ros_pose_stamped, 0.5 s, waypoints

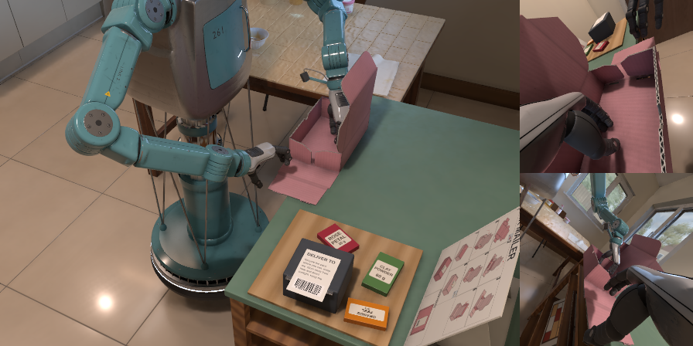R 355 -190 844, 17 37 -91, 38 83 41, 75, tips 15 2 125, 21 92 126, 4 92 125. L 438 58 819, -8 8 -99, -69 72 11, 23, tips 16 -29 124, 21 -66 125, 5 -67 125. Base. Camera 832 -1138 1780, -36 66 -66, 89 46 -2
right_pose: {position: {x: 0.3546, y: -0.1902, z: 0.8443}, orientation: {x: 0.206, y: 0.956, z: 0.204, w: 0.046}}
right_gripper: {position: 0.0751}
right_thumb: {thumb_x: 0.0149, thumb_y: 0.0017, thumb_z: 0.1245}
right_index: {index_x: 0.0214, index_y: 0.0917, index_z: 0.1255}
right_middle: {middle_x: 0.0041, middle_y: 0.0918, middle_z: 0.1253}
left_pose: {position: {x: 0.4384, y: 0.0580, z: 0.8193}, orientation: {x: 0.374, y: -0.926, z: -0.052, w: 0.024}}
left_gripper: {position: 0.0227}
left_thumb: {thumb_x: 0.0155, thumb_y: -0.0285, thumb_z: 0.1242}
left_index: {index_x: 0.0212, index_y: -0.0658, index_z: 0.1252}
left_middle: {middle_x: 0.0047, middle_y: -0.0667, middle_z: 0.1252}
base: {forward: 0.0000, left: 0.0000, turn_left: 0.000}

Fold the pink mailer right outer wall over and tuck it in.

right_pose: {position: {x: 0.3019, y: -0.1972, z: 0.8263}, orientation: {x: 0.298, y: 0.915, z: 0.257, w: 0.085}}
right_gripper: {position: 0.0750}
right_index: {index_x: 0.0215, index_y: 0.0914, index_z: 0.1255}
right_middle: {middle_x: 0.0041, middle_y: 0.0920, middle_z: 0.1253}
left_pose: {position: {x: 0.4362, y: 0.0617, z: 0.8066}, orientation: {x: 0.374, y: -0.925, z: -0.065, w: 0.026}}
left_gripper: {position: 0.0317}
left_thumb: {thumb_x: 0.0154, thumb_y: -0.0285, thumb_z: 0.1242}
left_index: {index_x: 0.0216, index_y: -0.0842, index_z: 0.1274}
left_middle: {middle_x: 0.0037, middle_y: -0.0658, middle_z: 0.1252}
base: {forward: -0.0005, left: -0.0004, turn_left: 0.000}
